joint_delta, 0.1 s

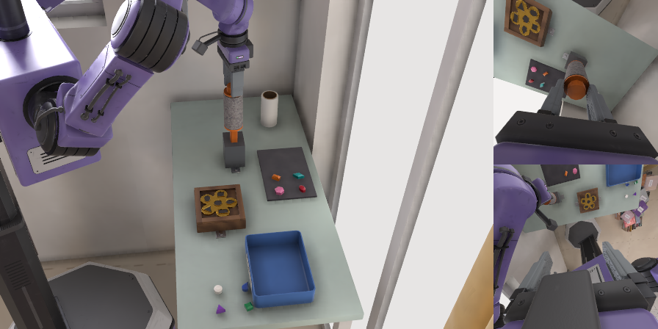R joints 155 36 70 101 97 129 -140, 355 -122 504, 0 0 -100, -43 -90 0, 94. L joints 120 -4 61 72 -24 -89 77, 498 -79 244, 0 1 -100, 19 98 1, 42. Torso joints 718. Base. Camera -57 -1054 980, 39 64 -66, 86 -52 1

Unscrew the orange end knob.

R500499500499500501499500 L447527572502433449224500 B500500500
